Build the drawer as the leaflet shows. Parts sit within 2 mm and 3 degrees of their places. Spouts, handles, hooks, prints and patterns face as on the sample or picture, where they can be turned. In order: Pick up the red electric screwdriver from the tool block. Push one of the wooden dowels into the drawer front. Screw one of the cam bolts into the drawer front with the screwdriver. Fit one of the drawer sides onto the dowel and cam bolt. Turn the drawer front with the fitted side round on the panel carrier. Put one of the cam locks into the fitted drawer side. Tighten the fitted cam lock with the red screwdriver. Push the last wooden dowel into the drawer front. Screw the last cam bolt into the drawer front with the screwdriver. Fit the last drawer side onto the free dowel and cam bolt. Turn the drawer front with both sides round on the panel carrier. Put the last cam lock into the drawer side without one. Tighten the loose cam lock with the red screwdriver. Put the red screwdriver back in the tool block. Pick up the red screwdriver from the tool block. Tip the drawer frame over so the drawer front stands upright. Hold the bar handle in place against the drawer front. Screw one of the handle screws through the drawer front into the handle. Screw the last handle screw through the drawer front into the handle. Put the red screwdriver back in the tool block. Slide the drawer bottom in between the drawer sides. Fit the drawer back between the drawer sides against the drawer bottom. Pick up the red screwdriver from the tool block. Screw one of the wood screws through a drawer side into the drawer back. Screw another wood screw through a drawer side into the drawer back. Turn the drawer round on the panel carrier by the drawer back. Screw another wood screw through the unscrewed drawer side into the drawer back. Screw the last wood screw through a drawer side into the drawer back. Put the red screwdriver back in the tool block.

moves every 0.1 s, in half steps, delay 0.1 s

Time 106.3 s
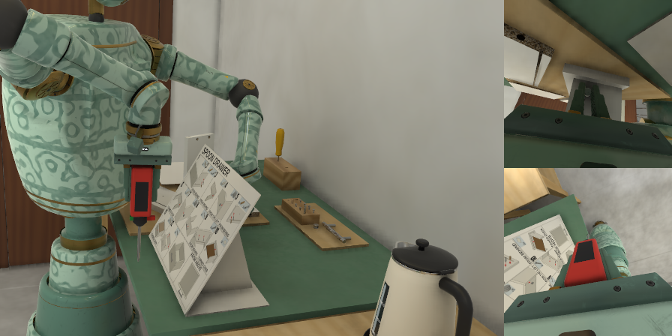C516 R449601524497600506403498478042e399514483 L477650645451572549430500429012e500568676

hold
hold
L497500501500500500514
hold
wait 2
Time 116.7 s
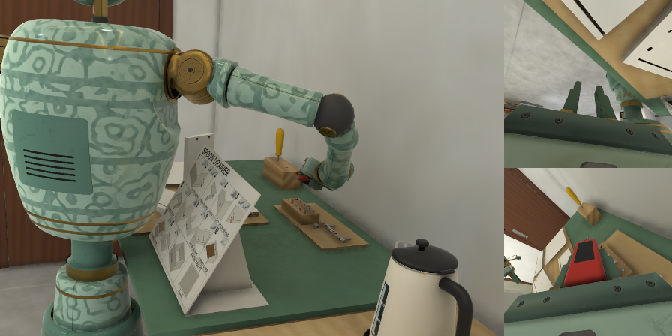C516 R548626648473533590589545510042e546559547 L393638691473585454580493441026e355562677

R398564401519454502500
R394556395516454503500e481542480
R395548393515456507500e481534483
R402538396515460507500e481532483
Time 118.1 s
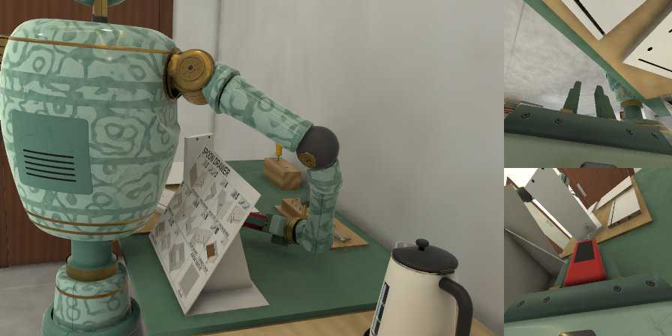C516 R512643610429514569567543561042e539572540 L393638691473585454580493441026e355562677

hold
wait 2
E494500
E477501
E449503
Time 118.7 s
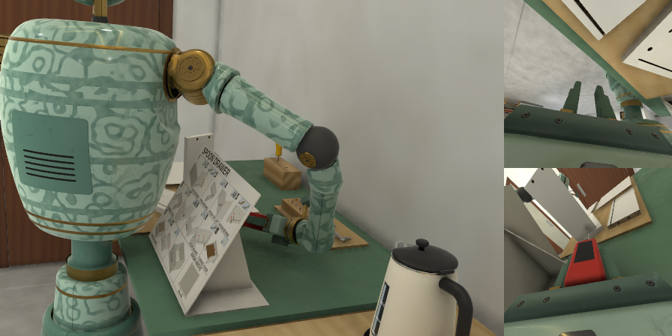C516 R512643611429514569567543561042e539572540 L393638691473585454580493441026e355562677

E417505
E387506
E363507
E348508
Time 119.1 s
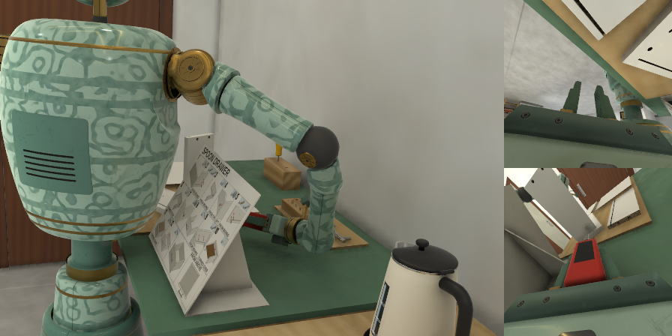C516 R512643611429514569567543561042e539572540 L393638691473585454580493441026e355562677

E343508
E347508
E362507
E384506
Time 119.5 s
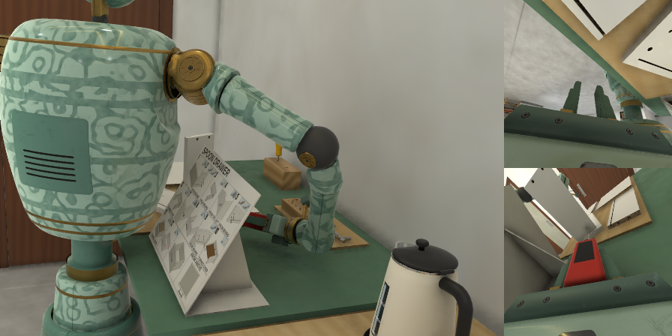C516 R512643611429514569567543561042e539572540 L393638691473585454580493441026e355562677

E415504
E450502
hold
hold
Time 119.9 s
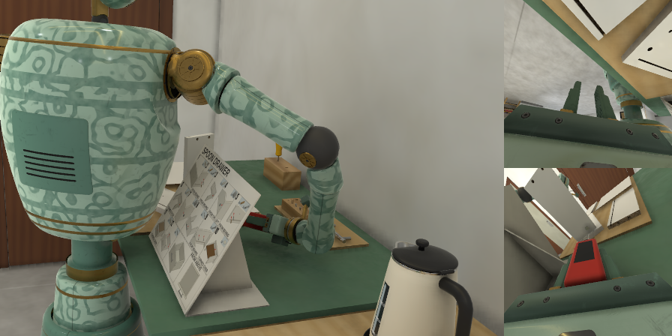C516 R512643611429514569567543561042e539572540 L393638691473585454580493441026e355562677

hold
hold
hold
hold
R485500512 L517500492504500498500
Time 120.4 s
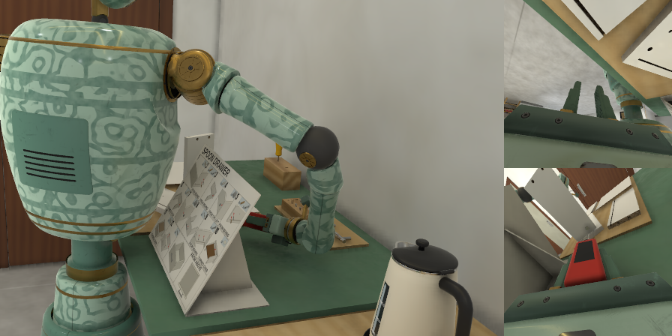C516 R512643611429514569567543561042e539572540 L393638691473585454580493441026e355562677

R470502523 L537502484509500494500
R467502528 L556502475514502490500
R474502524 L566502470517502489500
R486500514 L578502466521502487500
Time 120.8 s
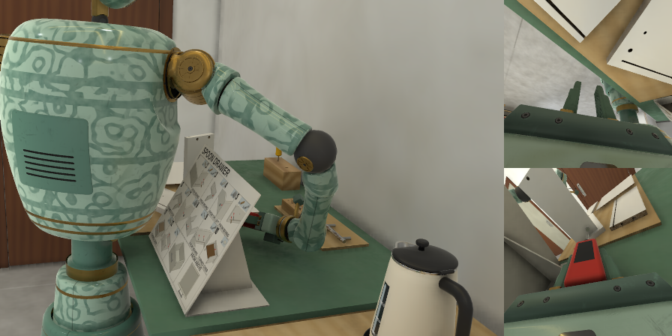C516 R506644616429514569567543561042e538575540 L404639687478590462579494439026e357562677

L589504464523502487500
L594504460524502485500e537498498
L594502460523502484474
L593502461523502484500
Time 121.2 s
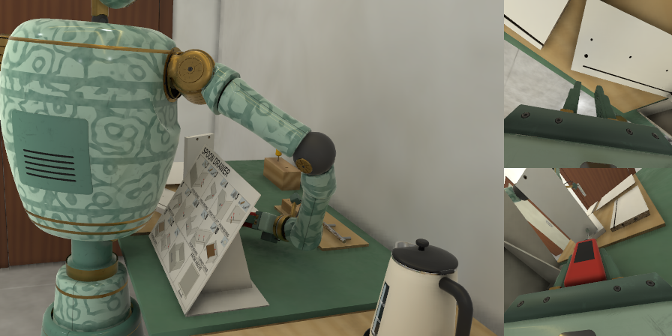C516 R505644617429514569567543561042e538575540 L424639678487597479578497437008e364562677

L593504461523502484500
L590506462523502484500
L584510465522502486500
L561528473517502489500
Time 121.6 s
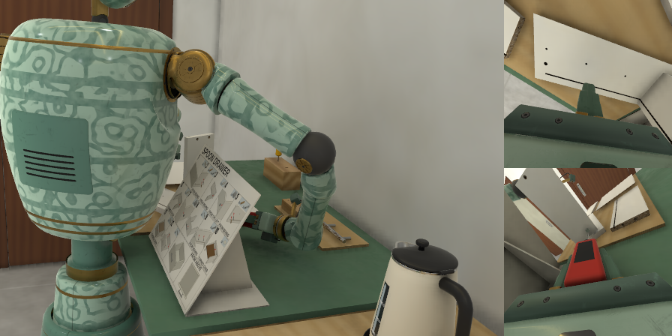C516 R505644617429514569567543561042e538575540 L443641670497600495576499436000e376564674

L534546485509500494500
L513546494505500496500
L503536499
L497520501
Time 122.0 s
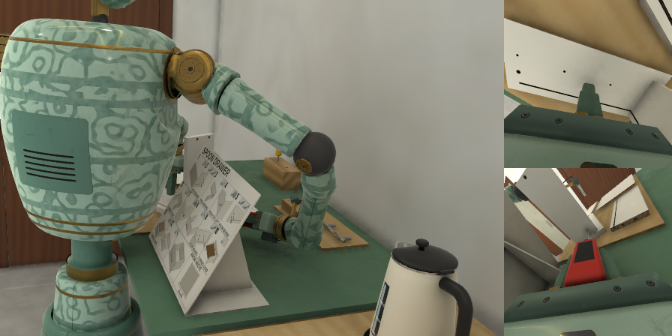C516 R505644617429514569567543561042e538575540 L448650668500600500576500435000e380570671

hold
hold
R498498499
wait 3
R496496507 L500512500
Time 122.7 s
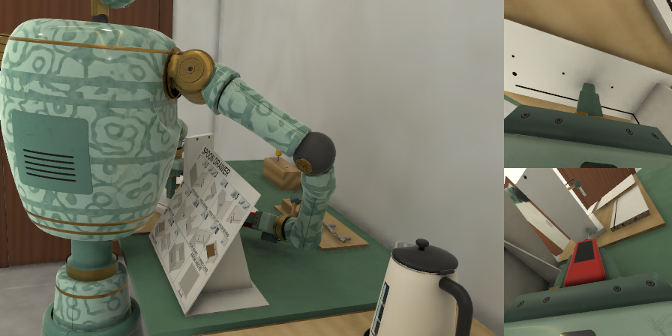C516 R505644617429514569567543561042e538575540 L448651669501600500576499435000e380571670

R491494513 L500524500
R489492517 L499530497499500502500
R490492515 L498526499
R492496512 L498526499
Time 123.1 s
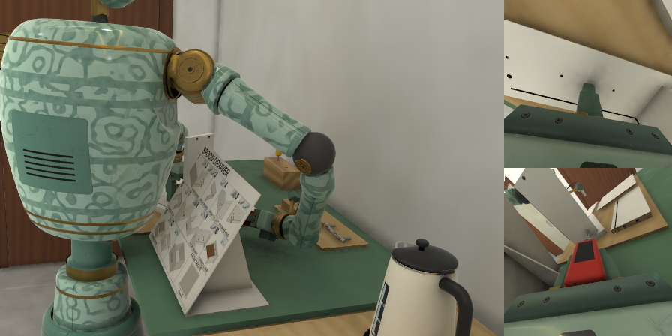C516 R504643619429514569567543561042e538575541 L448654669500600500576500435000e381573669

R495500511
R493502510
R494500508
R494500508
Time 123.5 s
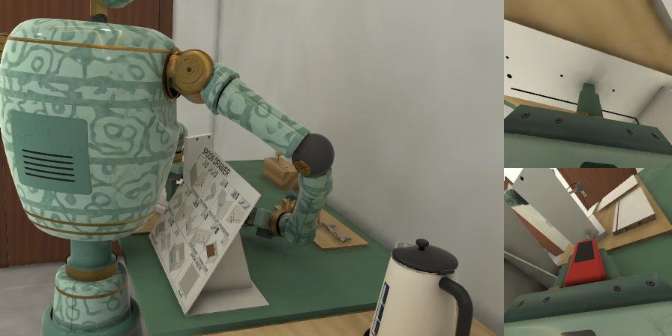C516 R502643621429514569567543561042e538577541 L448654669500600500576500435000e381573669

R496500509
hold
hold
hold
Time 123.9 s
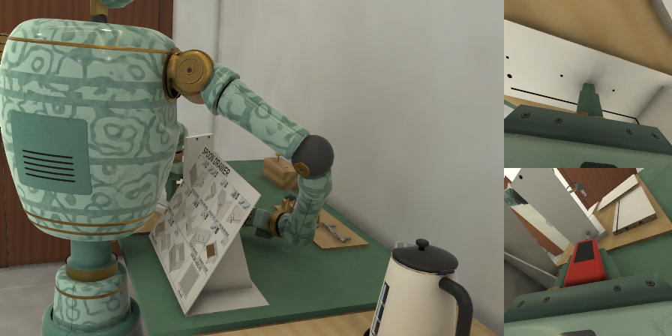C516 R502643621429514569567543561042e538577541 L448654669500600500576500435000e381573669

hold
R492498512
R488498514
R486498517
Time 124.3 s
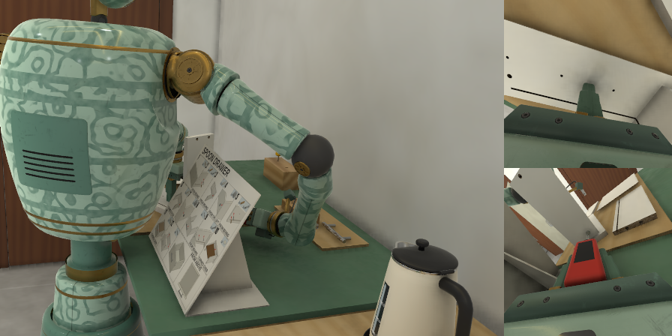C516 R501643621429514568567543561042e538577541 L448654669500600500576500435000e381573669

R485498519
R486498522501502503500
R484500523
hold
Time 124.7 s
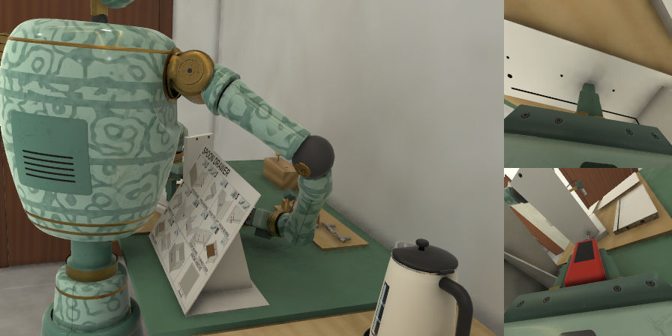C516 R501643621428514568566543562042e538577542 L448654669500600500576500435000e381573669

R484498523
hold
R492498523
R490500515
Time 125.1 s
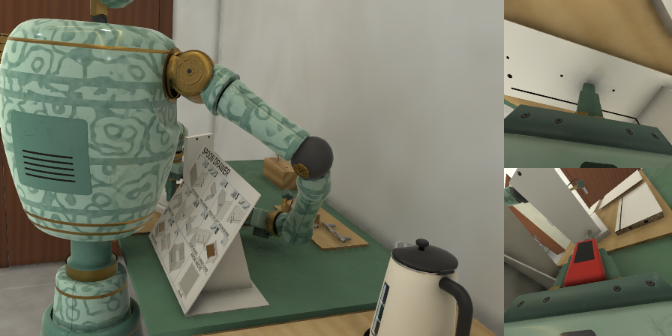C516 R499644623428514568566543561042e537578542 L448654670500600500577500436000e381573669

R489498517
R488498518 L499526490497500501500
R487498520
R484498521
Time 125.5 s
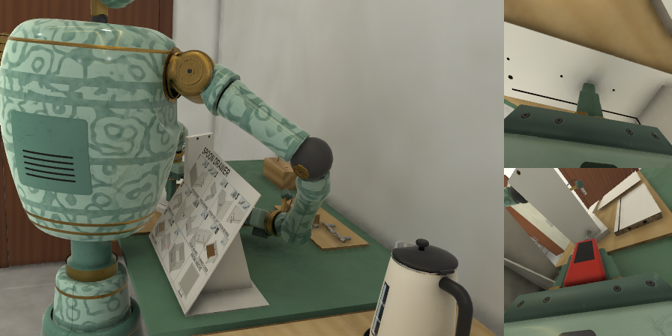C516 R499644623428515568566543561042e537578542 L448654670500600501577501436000e381573669

hold
hold
R484496523
hold
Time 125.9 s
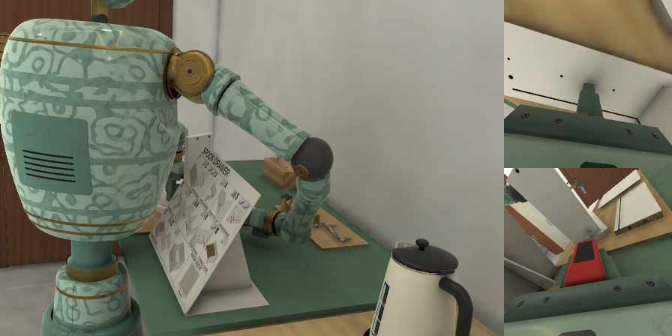C516 R499644623428515567566543561042e537578542 L448654670500600501577501436000e381573669

hold
hold
R483494525
hold
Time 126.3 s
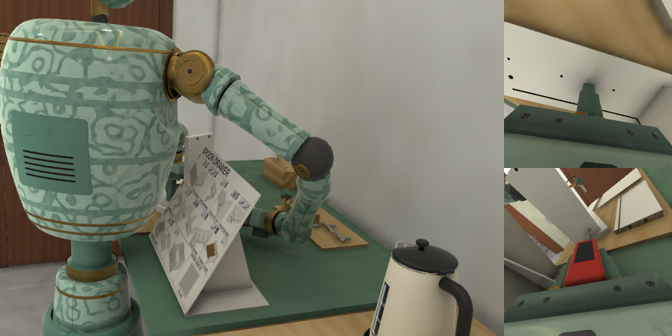C516 R499644623427516567566543561042e537578542 L448654670499600501577501436000e381573669

hold
hold
R482494527
hold
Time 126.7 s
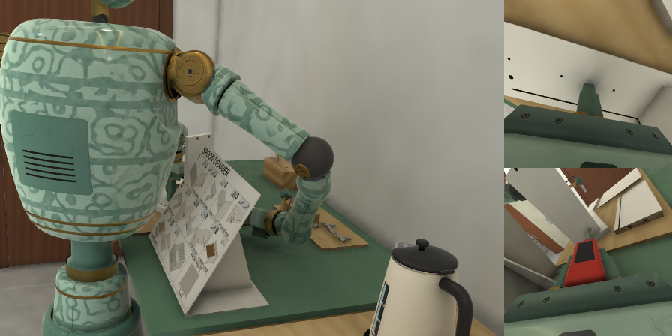C516 R499644623427516567566543561042e538578542 L448654670499600501577501436000e381573669

hold
hold
hold
hold
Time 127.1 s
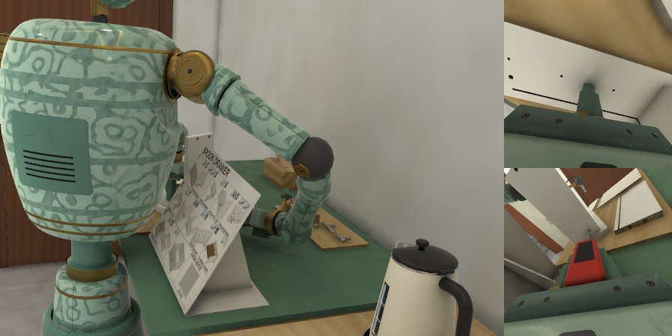C516 R499644623427516567566543561042e537578542 L448654670499600502577501436000e381573669

R482494524
hold
hold
R482494527
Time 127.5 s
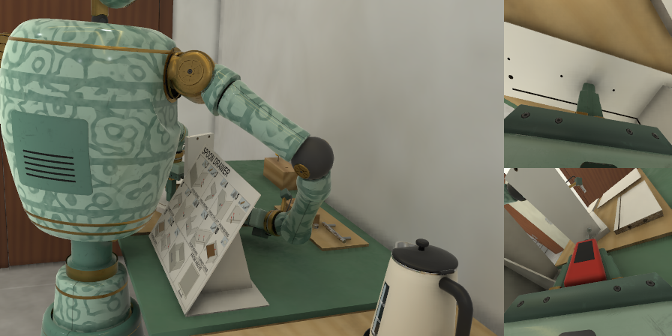C516 R499644623428516567566543561042e537578542 L448654670499600501577501436000e381573669

hold
hold
hold
hold
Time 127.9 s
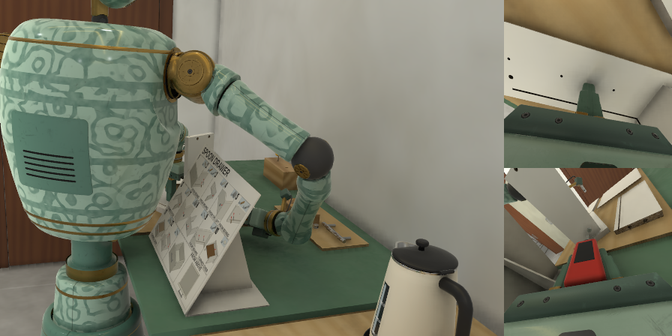C516 R499644623427516567566543561042e537578542 L448654670499600502577501436000e381573669

hold
hold
hold
hold
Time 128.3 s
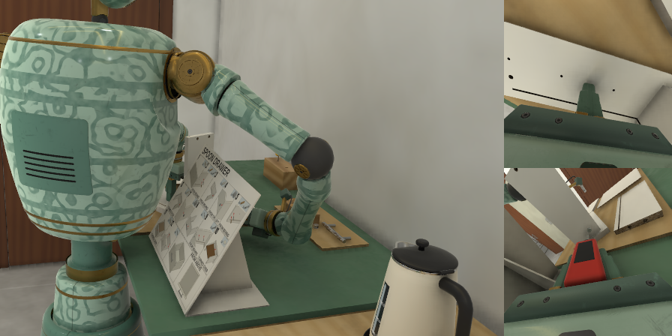C516 R499644623427516567566543561042e537578542 L448654670499600502577501436000e381573669

hold
R483494525
hold
hold
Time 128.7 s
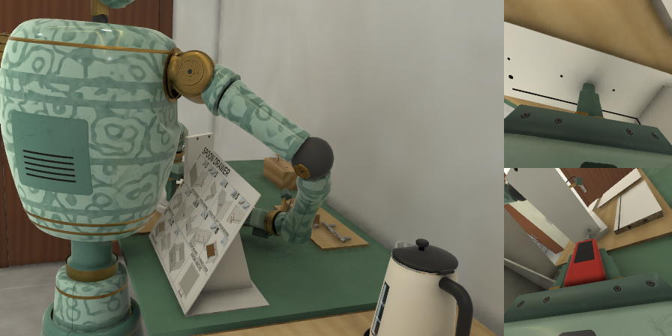C516 R499644623427516567566543561042e537578542 L448654670499600502577501436000e381573669

R481494525
hold
R479494527
hold
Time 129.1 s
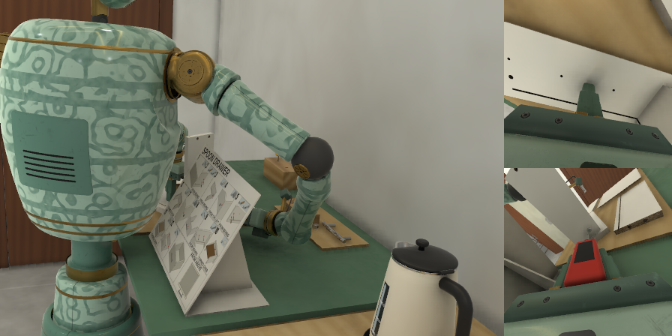C516 R499644623428516567566543561042e537578542 L448654670499600502577501436000e381573669

R478494529
hold
hold
hold
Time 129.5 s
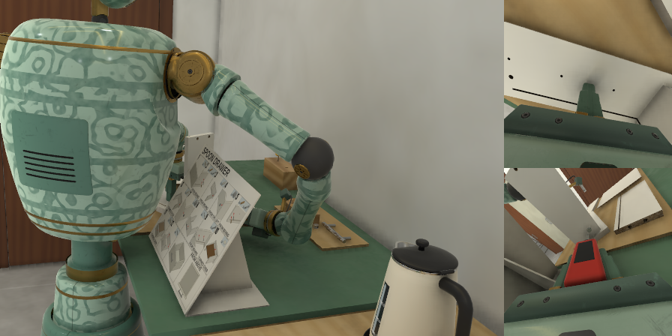C516 R499645623427516567566543561042e537578542 L448654670499600502577502436000e381573669

hold
hold
hold
hold
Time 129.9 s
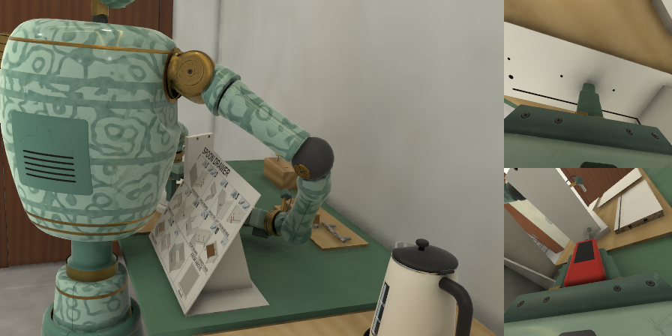C516 R499645623427516567566543561042e538578542 L448654670499600502577502436000e381573669

R480494530
hold
hold
hold
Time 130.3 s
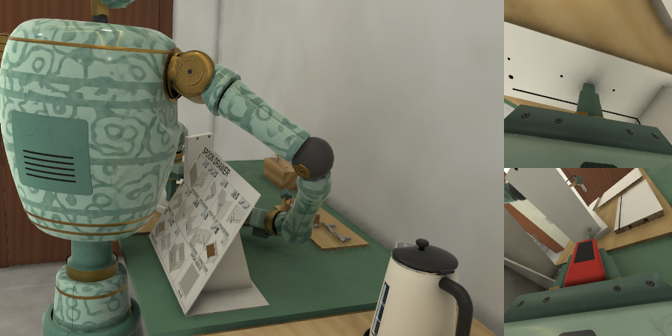C516 R499645623427516566566543562042e538578542 L448654670499600502577502436000e381573669

hold
hold
hold
hold
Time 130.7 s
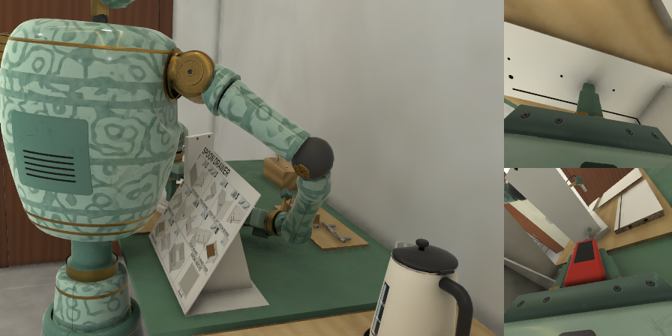C516 R499645623427516566566543562042e538578542 L448654670499600502577502436000e381573669

hold
hold
hold
hold
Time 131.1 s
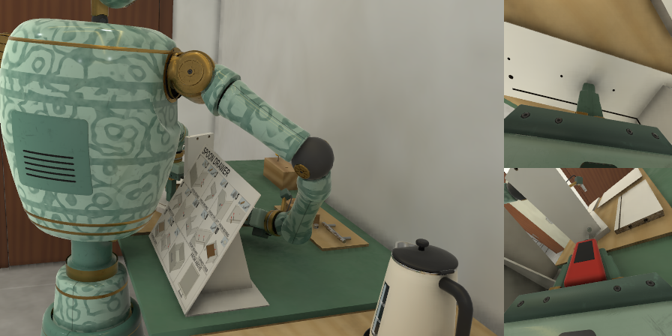C516 R499645623427516566566543562042e537578542 L448654670499600502577502436000e381573669

hold
hold
hold
hold
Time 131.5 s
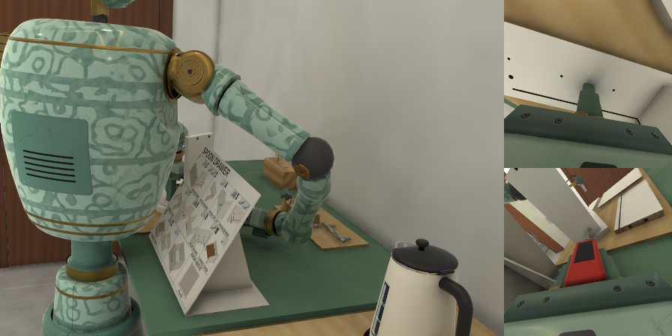C516 R499645623427516566566543562042e537578542 L448654670499600502577502436000e381573669

hold
hold
hold
hold
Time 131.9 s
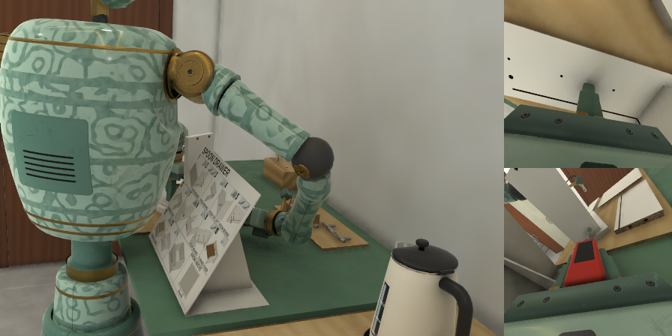C516 R499645623427516566566543562042e537578542 L448654670499600502577502436000e381573669

hold
hold
hold
hold
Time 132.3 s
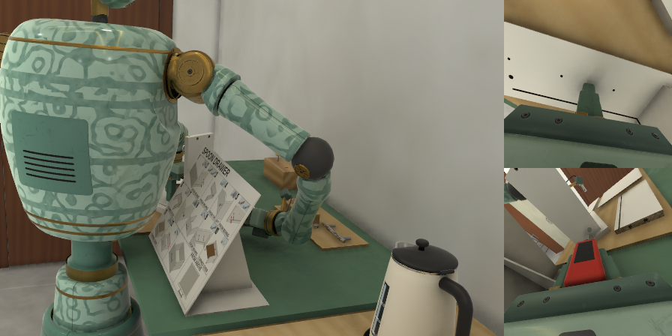C516 R499645623427516566566543562042e537578542 L448654670499600502577502436000e381573669

hold
hold
hold
R481494528
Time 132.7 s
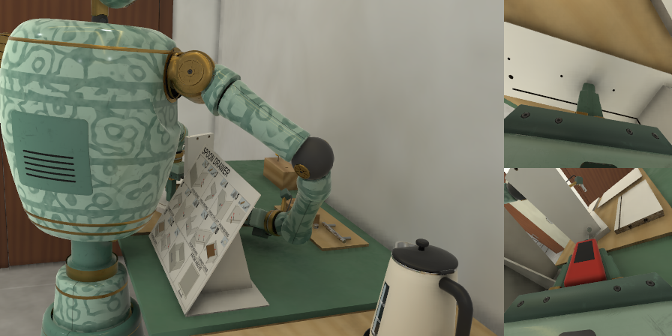C516 R499645623427516566566543562042e537578542 L448654670499600502577502436000e381573669

R486494522
R491494513
R498494506504504505500
R506494499
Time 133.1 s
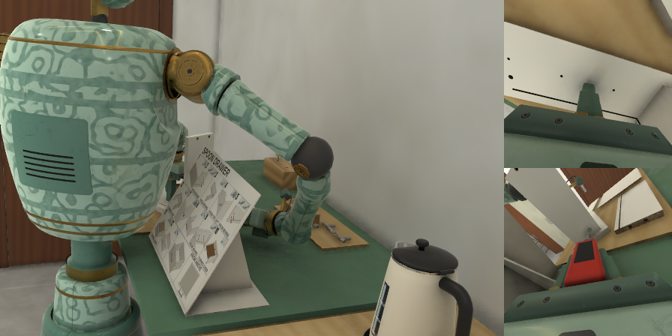C516 R499644623428516567566543561042e537578542 L448654670500600501577501436000e381573669

R515494488
R523496480502502501500
R523496480503504502500
R520498485505506503500
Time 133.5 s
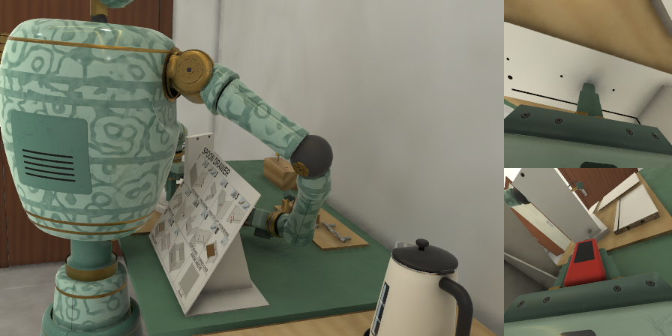C516 R502643620429514569567543561042e537577540 L448654670500600501577500436000e381573669

R511500491
hold
hold
R502500501
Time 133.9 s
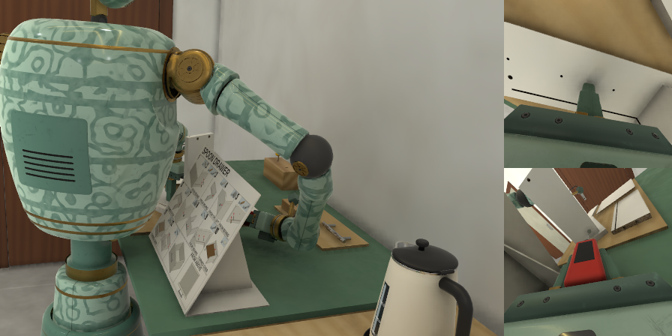C516 R504643618430511571567543560042e537577539 L448654670500600501577501436000e381573669

hold
hold
hold
R502500501
R502502501
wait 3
R501500510500498500500
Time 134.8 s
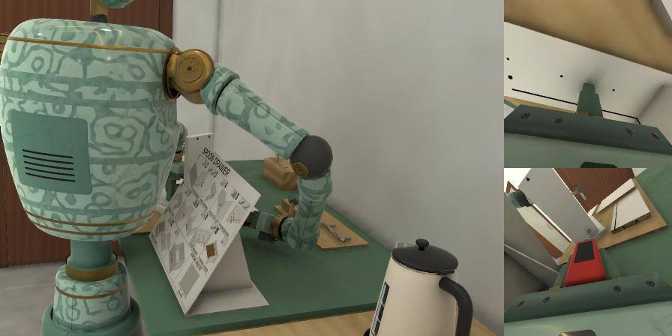C516 R504644618430511571567543560042e537577539 L448654670500600501577501436000e381573669

R502498518498496499500
R503498521498496496500
R501498520498496496500
R499498516
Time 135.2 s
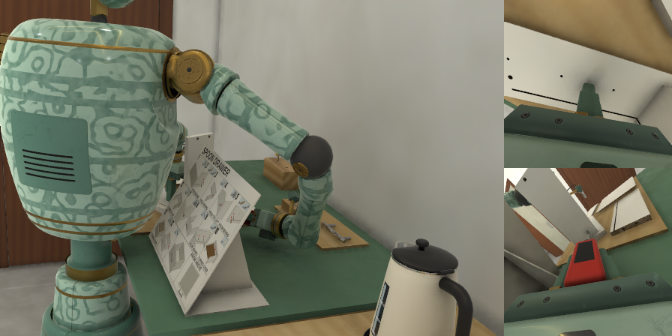C516 R504643621429513569567543561042e537577541 L448654670500600501577501436000e381573669

R496500509
R497500505
hold
hold
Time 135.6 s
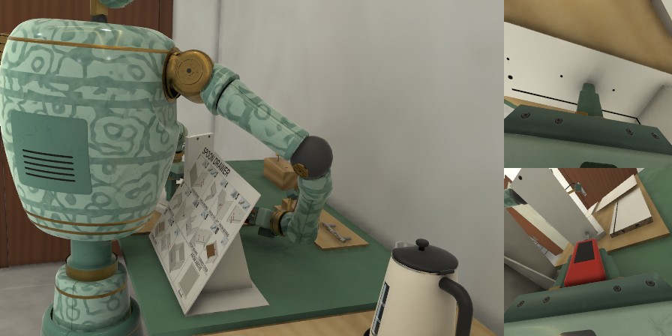C516 R503643623428514568567542562042e537578542 L448654670500600501577501436000e381573669

R502500501
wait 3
R499500502
R497500501
R496500502
R495500504
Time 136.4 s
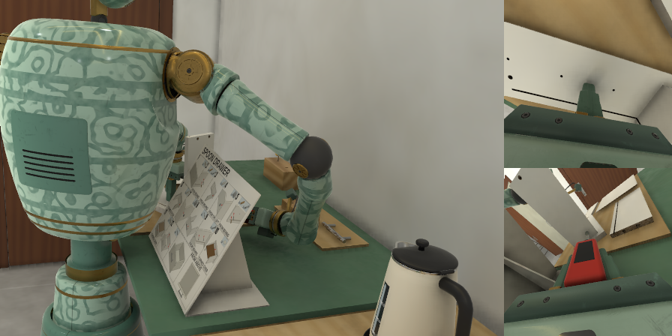C516 R503643623428514568567542562042e537578542 L448654670500600501577501436000e381573669

R496500507
R496500507
R497500505
R502500501 L502500501500500500500
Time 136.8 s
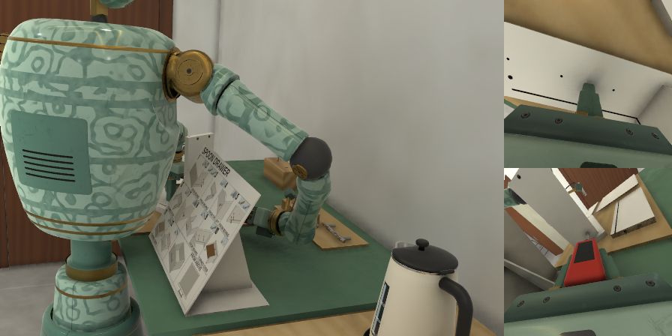C516 R502643624428514568566542562042e537579542 L448654670500600501577501436000e381573669

R503500499
hold
hold
hold
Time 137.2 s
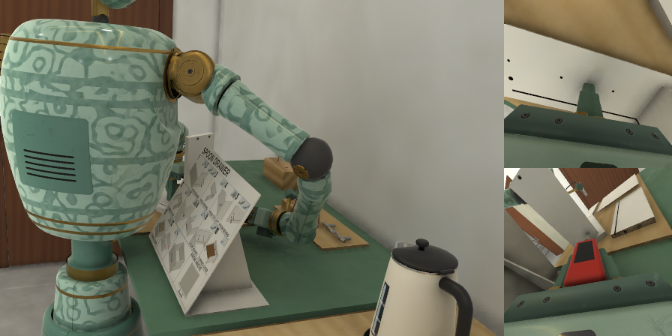C516 R502643624428513568566542562042e537579542 L448654670500600501577501436000e381573669

hold
R500502500500500500500
R497502501
hold
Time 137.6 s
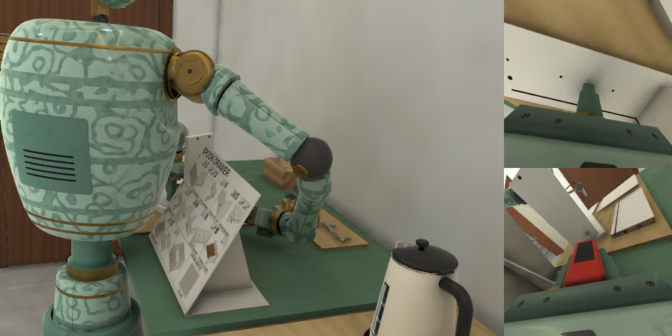C516 R502644624428513568566542562042e537579542 L448654670500600501577501436000e381573669

R496500502
R496502502
R496502502
hold
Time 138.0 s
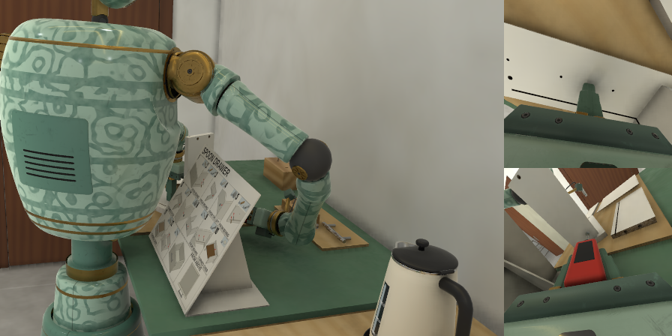C516 R501644624428513568566542562042e537580542 L448654670500600501577501436000e381573669

R495500504
hold
hold
hold
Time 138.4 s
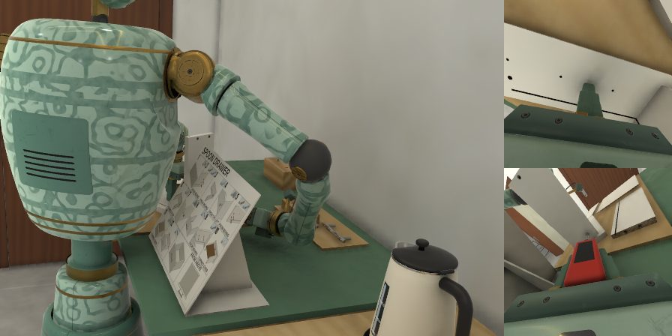C516 R501644624428513568566542562042e537580542 L448654670500600501577501436000e381573669

hold
R493502507
R488502511
R487502513
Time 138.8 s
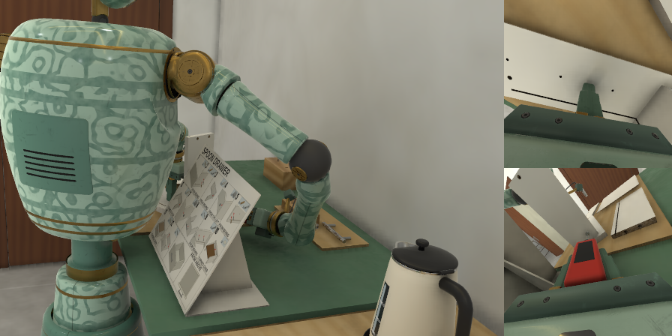C516 R501644625428512568566542562042e536581543 L448654670500600501577501436000e381573669

R489502509
R487502508
R487504508
R486504510
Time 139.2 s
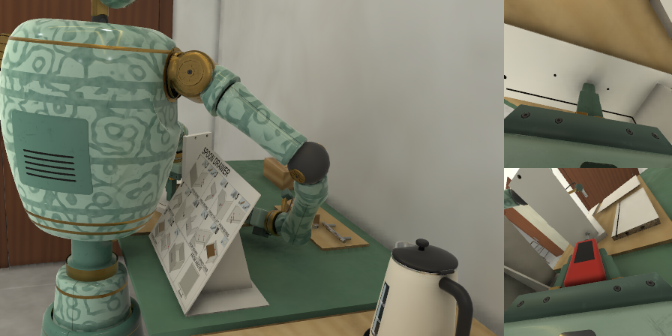C516 R499644627428512568566542562042e536581543 L448654670500600501577501436000e381573669

R489504509
R489504509
R488504511
R487504513
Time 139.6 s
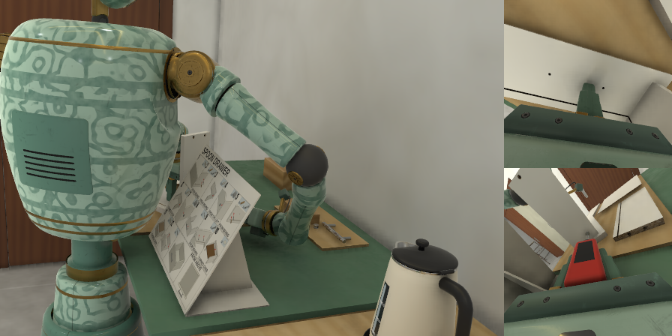C516 R498644628428511568566542562042e535583543 L448654670500600501577501436000e381573669

R488504511
R489504509
R491504506
R487504508
